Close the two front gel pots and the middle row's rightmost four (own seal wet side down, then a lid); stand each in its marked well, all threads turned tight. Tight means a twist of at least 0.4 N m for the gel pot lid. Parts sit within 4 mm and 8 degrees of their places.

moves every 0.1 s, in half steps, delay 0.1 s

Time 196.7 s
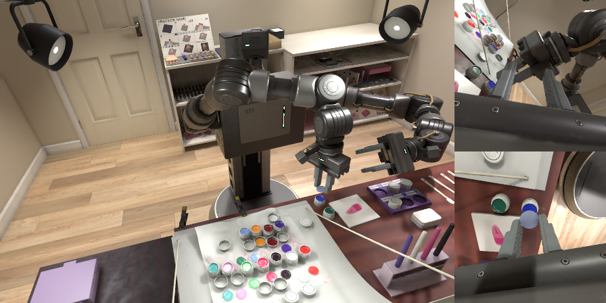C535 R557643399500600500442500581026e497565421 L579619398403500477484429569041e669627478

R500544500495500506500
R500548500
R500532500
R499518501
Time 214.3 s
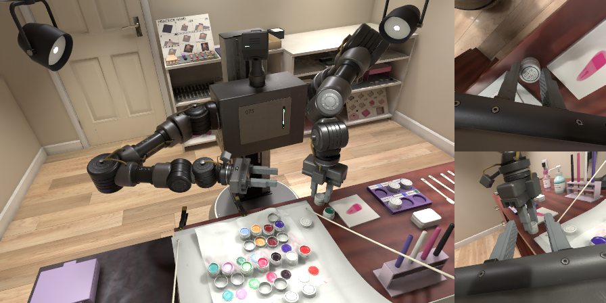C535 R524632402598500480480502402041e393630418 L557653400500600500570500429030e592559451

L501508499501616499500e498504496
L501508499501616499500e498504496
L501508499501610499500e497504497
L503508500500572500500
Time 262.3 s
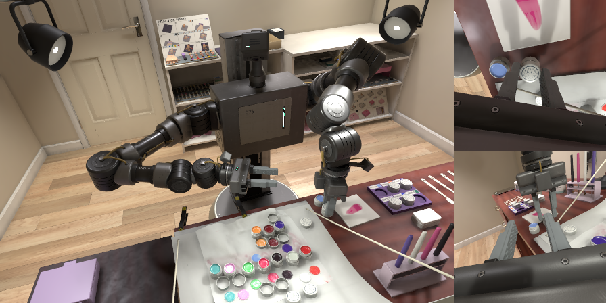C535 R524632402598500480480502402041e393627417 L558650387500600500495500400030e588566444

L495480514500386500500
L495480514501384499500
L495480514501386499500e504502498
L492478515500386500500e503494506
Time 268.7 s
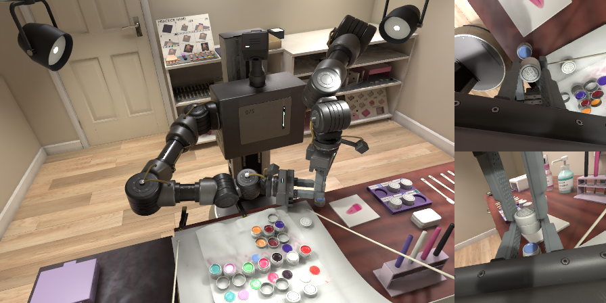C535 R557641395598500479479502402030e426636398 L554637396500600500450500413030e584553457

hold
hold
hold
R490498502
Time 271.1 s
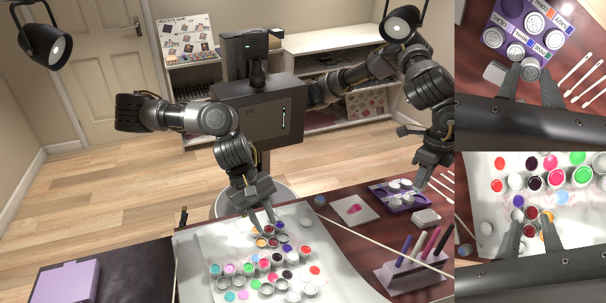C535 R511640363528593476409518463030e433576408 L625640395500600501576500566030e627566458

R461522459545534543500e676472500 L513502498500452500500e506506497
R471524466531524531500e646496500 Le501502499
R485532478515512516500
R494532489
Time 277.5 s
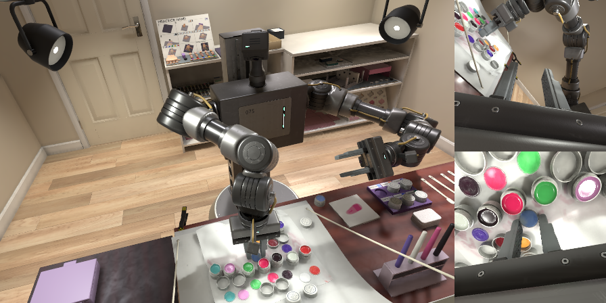C535 R504655355500600500401500487025e464576404 L564619394403500476483429569037e661639466

R500460500
R500450500
R503444503501500499500
R518440516508506488500
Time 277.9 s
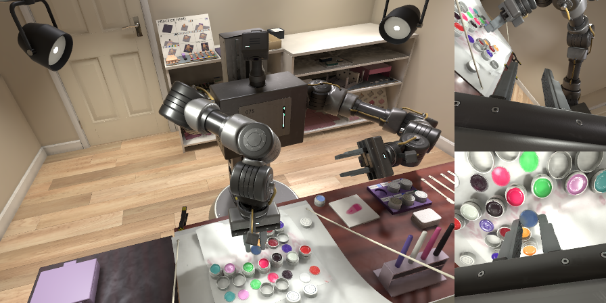C535 R504647355500600500401500487025e466572406 L564619394403500476483429569037e661639466

R537442531514512475500e487478515
R553446543524520459500e449490505 L500500500
R562450554530524446500e410514489
R569456560534526439500
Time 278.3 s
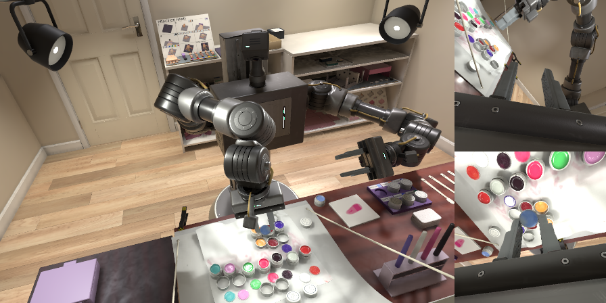C535 R512635362521597510402521498026e463568409 L564619394403500476484429569037e661639466

R570462563535526437500
R571466565535528437500
R571466565535528437500
R572466563535528437500
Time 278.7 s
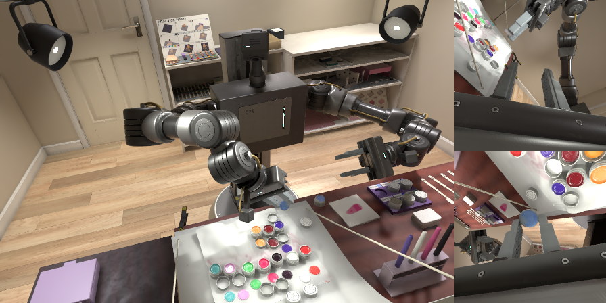C535 R527628375561576523421557524026e439582403 L564619394403500476483429569037e661639466

R569466560535528437500
R572466557537528436500
R572466555535528435500
R570470545534528439500
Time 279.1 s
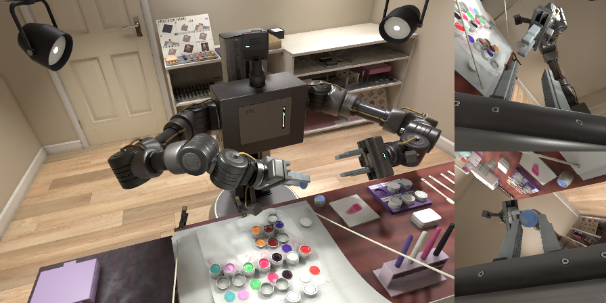C535 R541621387590538522456573552026e424611399 L564619394403500476483429569037e661639466

R567476534530524446500
R558484523521516462500
R545492513512508478500
R526496507
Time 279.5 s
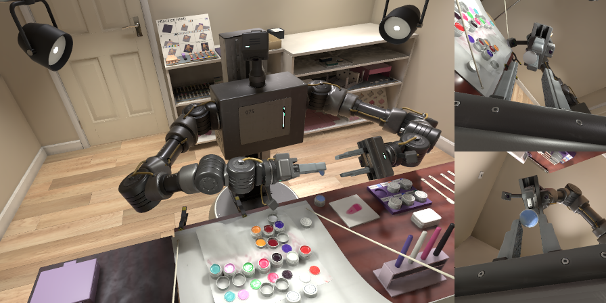C535 R554617393599504512488571569025e426634397 L564619394403500476483429569037e661639466

R510498504503502497500
hold
hold
hold
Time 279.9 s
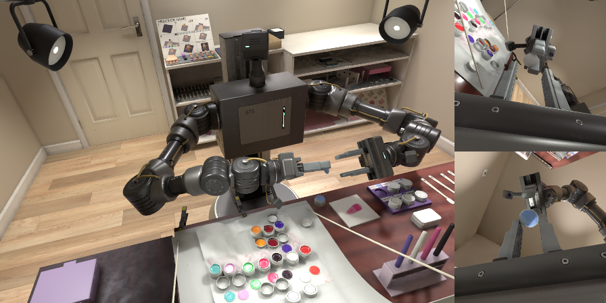C535 R556617393599503511490571570025e427635397 L564619394403500476483429569037e661639466

L481498497500498497500
L464498492501496496500e488488481
L457498491
L463498493
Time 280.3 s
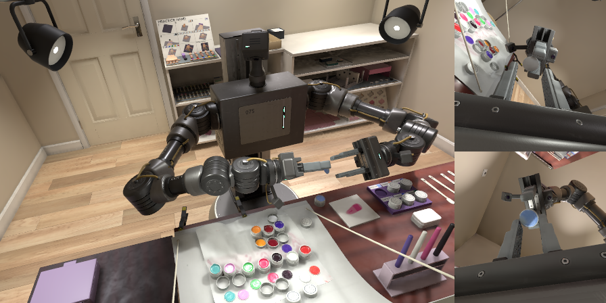C535 R556617393599503511490571570025e427635397 L559618393403502475481429568037e659638464

L471500496
L480500495
L489500498
L496500499
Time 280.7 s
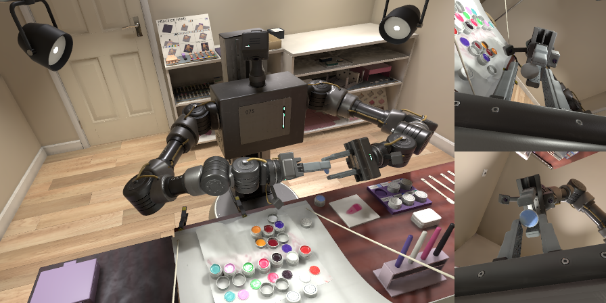C535 R556617393599503511490571570025e427635397 L554618392403502475481429568037e656638460

hold
L500500500500500500486
hold
hold
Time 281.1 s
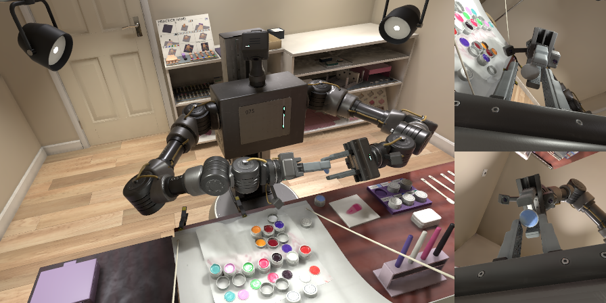C535 R556617393599503511490571570025e427635397 L554619391403502475481429568033e656638460

hold
hold
hold
hold
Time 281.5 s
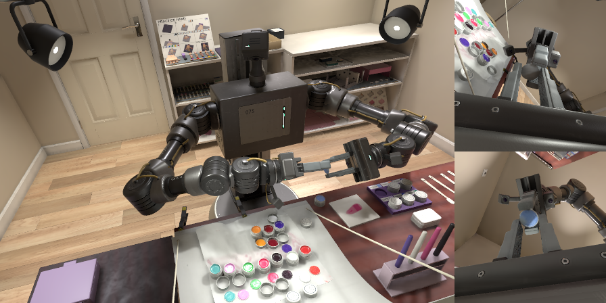C535 R556617393599503511490571570025e427635397 L554619391403502475481429568026e656638460

hold
L501498501
hold
hold
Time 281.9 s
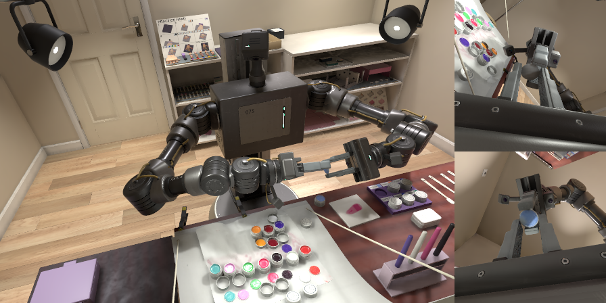C535 R556617393599503511490571570025e427635397 L554618392403502475481429568026e656638460

R500500500499500499516
hold
R500500500500500500500
hold
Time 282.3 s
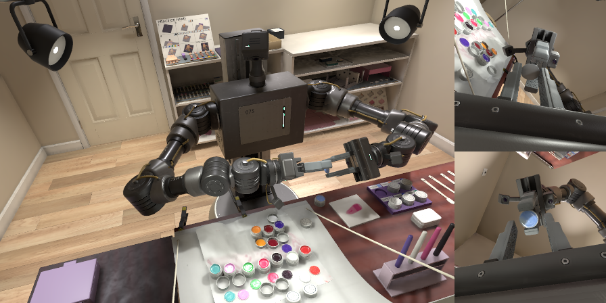C535 R556617393599502511490571570041e428635397 L554618392403502475481429568026e656638460

R490500499
R471500493
R456508489499498507500 L509504502502500489500
R450522487494496522500 L527508509506500473500
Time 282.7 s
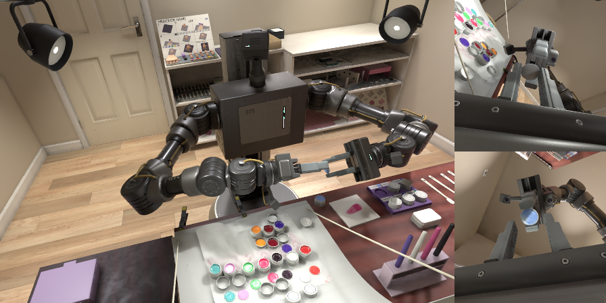C535 R552617392599503511490571570041e425635398 L554619392403502475481429568026e656638460

R451534488489492539494 L540516512510500453500
R454538488484488556500 L538528515515500438500
R453540487482488567500e515372498 L522536515518500427500
R450540487481488575500e534364498 L504540514519502423500e447352463
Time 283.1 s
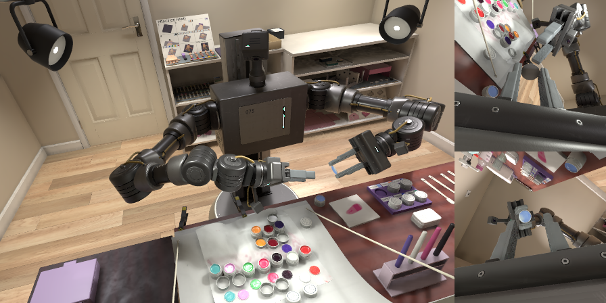C535 R543624390593533516465570563035e420624399 L561623394410536476457434562026e658623461

R447538487481486575500e554366500 L491540513520502421500
R446536486482486573500 L485538508519500423500
R444538484481486575500 L483536506520500421500e366358451
R444538487481486575500e596368525 L483534509520502421500e341352467
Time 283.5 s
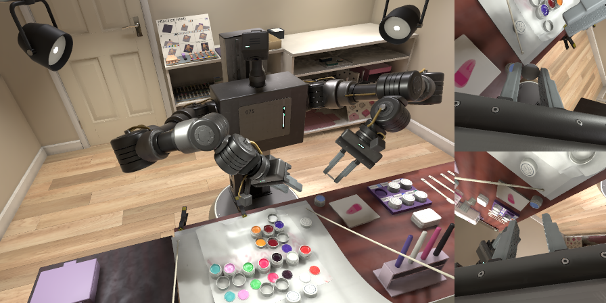C535 R532632387564575516429550550035e429598399 L559631396441579485428457555026e644595453

R444538487480486576500e610360540 L485530511519502420500e315354483
R447538487480488576500e626370552 L491530510517502421500e293376496
R458540486483490563500e614404547 L493530507514500437500e317416502
R474542490489494539500e575452528 L492536503508500464500e390464503
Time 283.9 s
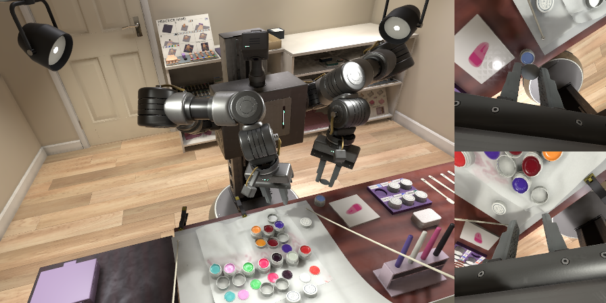C535 R521639384518598509408514538035e449573406 L557637398490599498415492552026e610567448

R487534494494496519500 L492534500e457492499
R497520497
hold
hold
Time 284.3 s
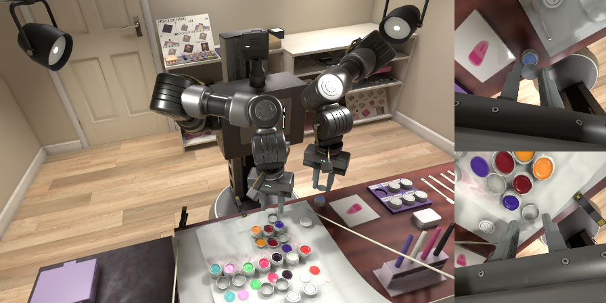C535 R518645383506600505406503535035e459567410 L556642398500600501415499552026e595563448

hold
R501518501 L500520500499500499500
R502536504497500500500 L501538501500500497500
R500544503 L501542501
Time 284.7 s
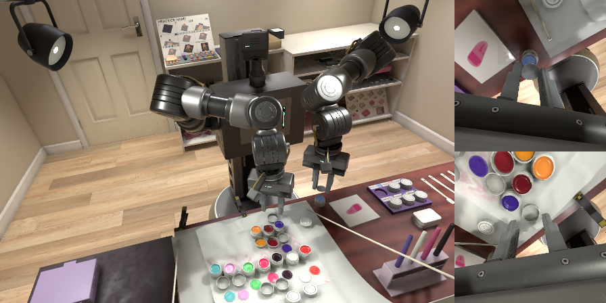C535 R518647383506600505406504535035e459568409 L556644398500600500415500552026e596563448

R501538501 L501534501
R501528501 L500526503
R500520503 L500518503
R499512501 L500510500
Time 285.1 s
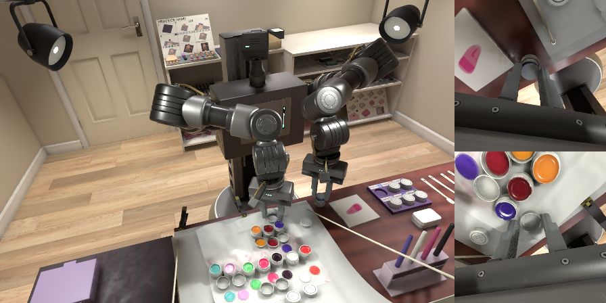C535 R519654384506600504406504535035e458572406 L556651399501600500415501552026e597567445

R500504500
hold
R501498501500500500490
hold
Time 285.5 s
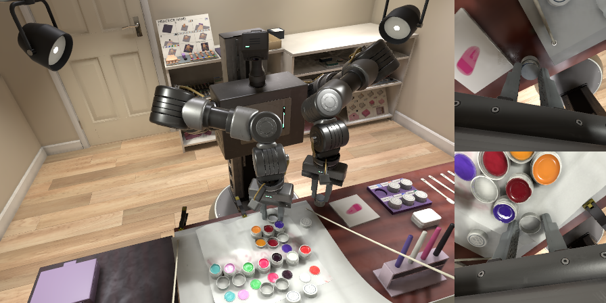C535 R519655384506600504406504535035e458573406 L556652398501600500415501552026e597568444

R500500500
hold
hold
hold
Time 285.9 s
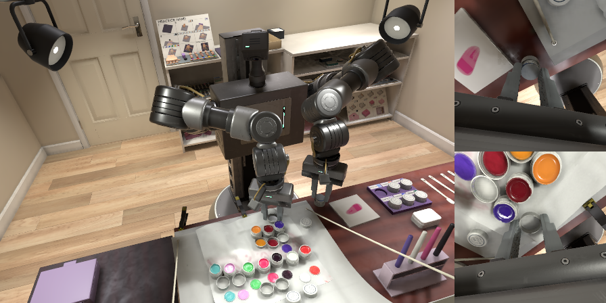C535 R519655384506600504406504535030e458573406 L556652398501600500415501552026e597568444

L500500500500500500505
R500500500500500500506
hold
hold
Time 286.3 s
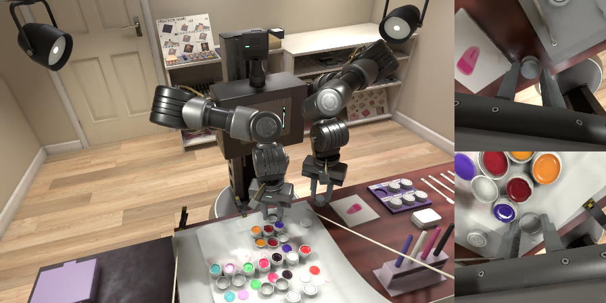C535 R519655384506600504406504535030e458573406 L556652398501600500415501552031e597568444

hold
hold
hold
hold
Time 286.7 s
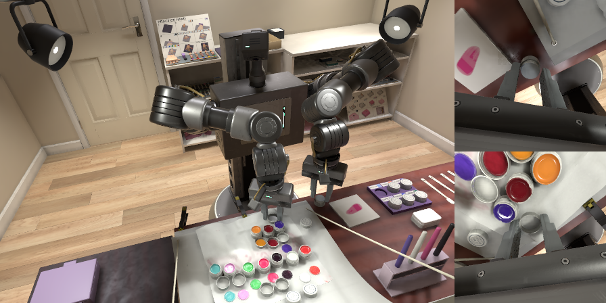C535 R519655384506600504406504535030e458573406 L556652398501600500415501552031e597568444

R500492500 L500480500
R500482500 L499460501
R499466501 L497446500496500510500
R499456501 L496446499495500523510
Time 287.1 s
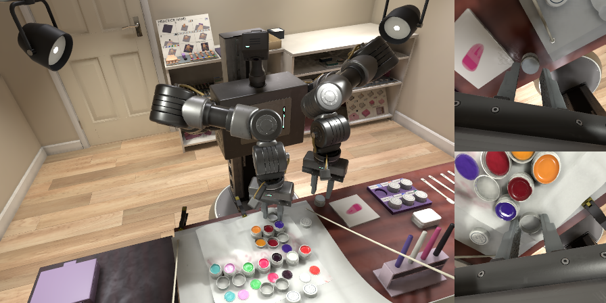C535 R519653384506600504406504535030e458572406 L556647399500600500415500552031e597566445

R501448501 L498452496491500543500
R506444500501500499500 L497460494487500559500e647534525
R516444503506502481500 L500462494484500569500e664560530
R530448508511504464500 L503460494485500570500e659582533
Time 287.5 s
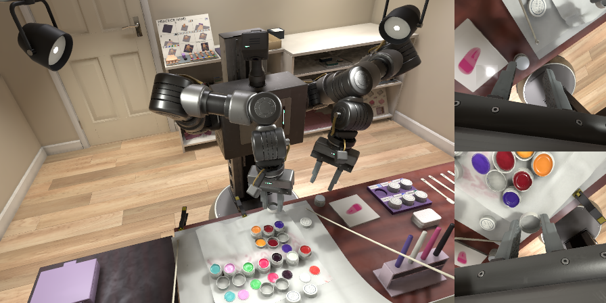C535 R519642384507600504407505535030e458567410 L555637398469595493418478553041e615567450

R537452510519506447500 L504460493484500572500e648600537
R546454509522506437500 L508462491484500572500
R553454510524508432500 L517464491484500572500
R556458513524508432500 L519462491484500572500
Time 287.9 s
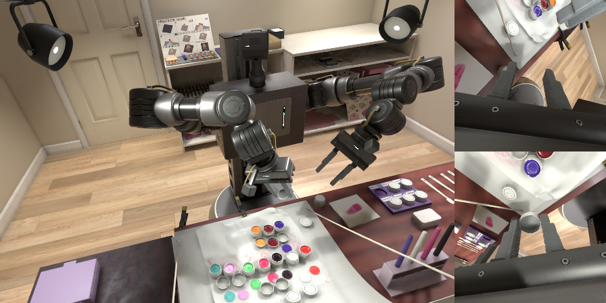C535 R528632386543589515415534541030e443573407 L556629396429568483437448558041e644585457

R559462513524508432500e421606474 L521462492484500572500
R561464513522508431500e432616476 L525464493484500572500
R561466513523508429500e449624478 L528466493485500570500
R560470514523508429500e464630481 L528470496486500566500
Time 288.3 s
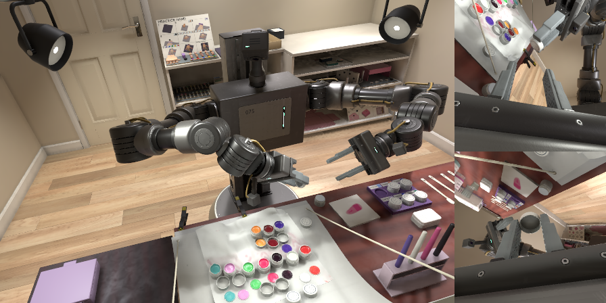C535 R540625388578558523440560553030e428593401 L561622395406526477466432565041e660610465

R559474513523508429500 L518480498491500543500
R556476513522508431500 L507492498495500520500
R547480510519506444500
R539488508514504461500
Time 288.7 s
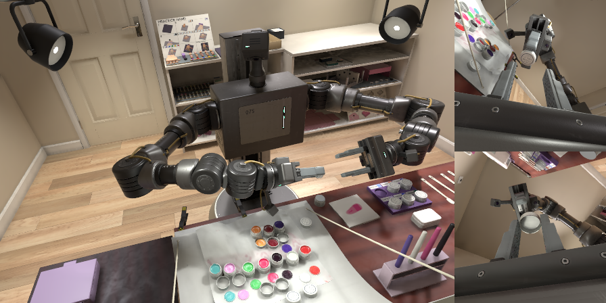C535 R551620391596513525474571565030e424618398 L564618394403500477483429569041e664626469

R524494506508502480500
R510498504 L501500501
hold
hold
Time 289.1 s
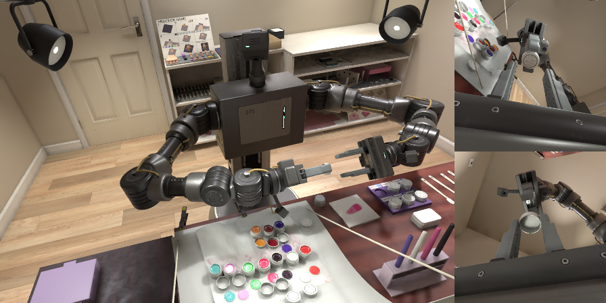C535 R555618392597500524483571569030e427628397 L564619394403500477484429569041e664626469

hold
hold
L474498496499500504500
L451498488499502507500
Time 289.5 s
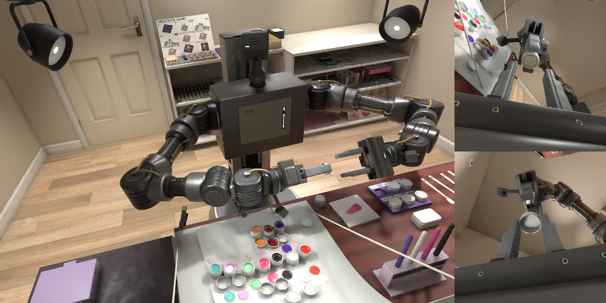C535 R555618392597500524483571569030e427628397 L564619394403500477484429569041e664626469

L447500487e473506462
L460500491e482494475
L479498497e491498489
Le495500493
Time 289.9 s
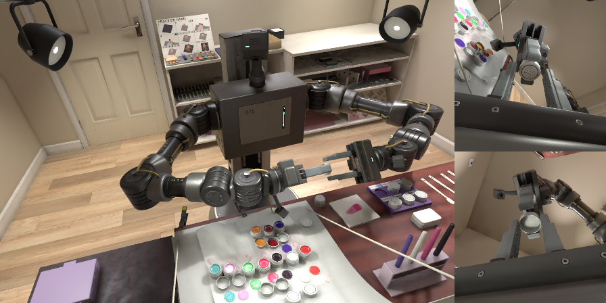C535 R555618392597500524483571569030e427628397 L554618392403497478487429569041e659627462

hold
hold
hold
L501500501500500500460
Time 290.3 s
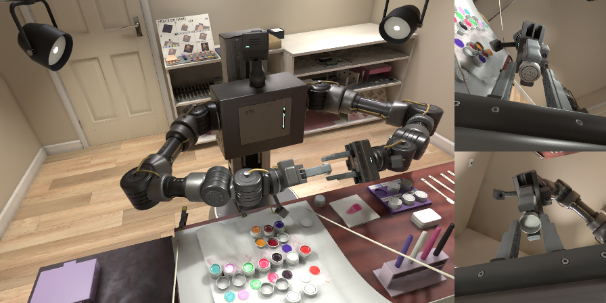C535 R555618392597500524483571569030e427629397 L554618392403497478486429569041e659628462

hold
L500500500
hold
hold
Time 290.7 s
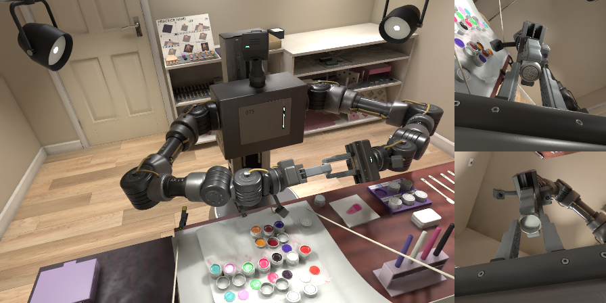C535 R555618392597500524483571569030e427629397 L554618392403497478486429569030e659628462

hold
R500502500500502500511
hold
hold
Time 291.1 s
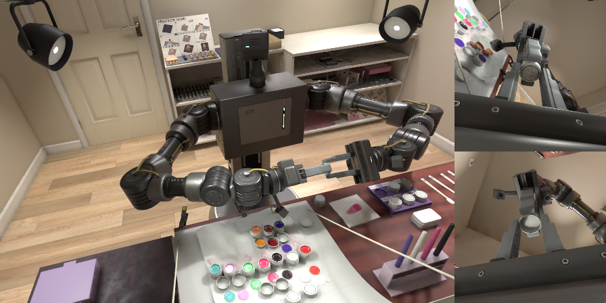C535 R555619392597500523484571569040e427629397 L554618392403497478487429569030e659627462

hold
R491498498
R473498494
R451500491497500500500 L509502502501500493500
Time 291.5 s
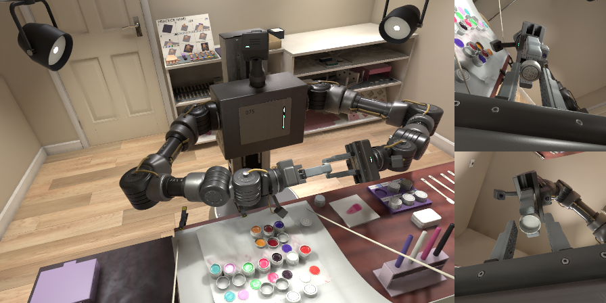C535 R554618391597500523484571569041e426629397 L554618392403497478487429569030e659628462

R434502489494500500500 L526506507505500477500
R437506492476500500500e446482524 L536512511509500460500
R452508500449504500500 L536520514513500444500
R463512505428506499500 L523528513514500434500e483376501
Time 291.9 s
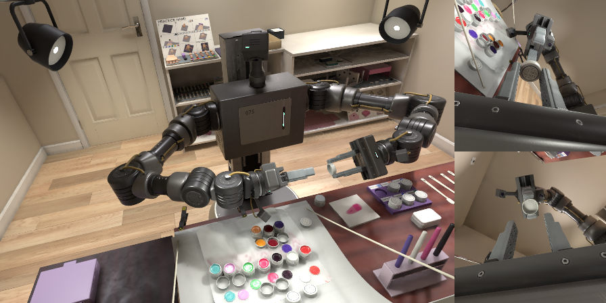C535 R542619390597502522484578560041e417628401 L559620393404516478473430566030e661620464

R468514509419508500500 L509534514515500430500e461368486
R469516510416508500500 L494538513516500428500e439370472
R471520511416508500500 L488538511516500428500e416374464
R475520513416508500500 L488534508516500428500
